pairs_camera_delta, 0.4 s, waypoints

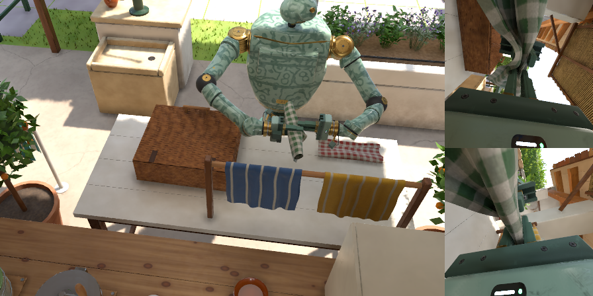R 323 -70 1703, 99 8 -10, -2 -67 -74, 15. L 329 -96 1728, -99 -10 9, 0 -68 -73, 10. Base. Camera 1474, 0 -68 -73

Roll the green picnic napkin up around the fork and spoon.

R: position x=+0 y=+0 z=+0 rotation rx=+0.0 ry=+0.1 rz=+0.0 grip=-5 | L: position x=+0 y=+0 z=+0 rotation rx=+0.0 ry=+0.1 rz=-0.1 grip=-4 | base forward=+0 left=+0 turn_left=+0.0
